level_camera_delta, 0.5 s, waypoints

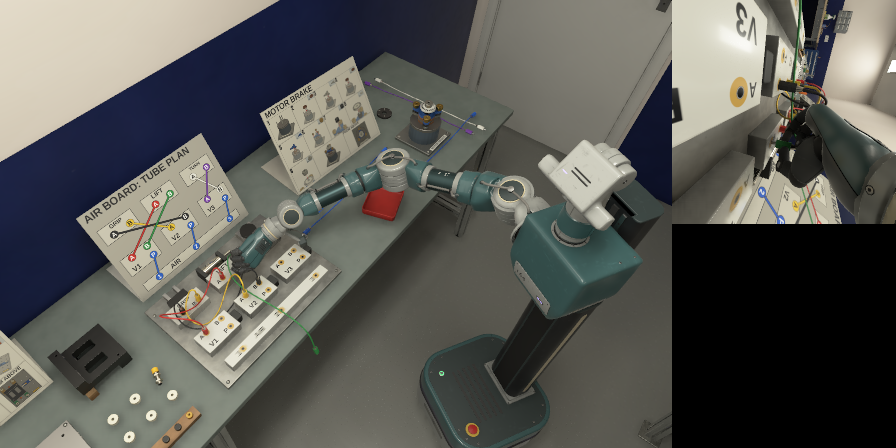R -294 1219 814, -82 56 11, -15 -3 -99, 1, tips 15 35 107, 18 57 109, 7 45 63, -10 43 55, -22 42 50. Base. Camera 2100, 0 79 62, 100 0 0

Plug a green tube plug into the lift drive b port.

R503512501494500500499t505519488i504481486m500500500r500500500l501500501
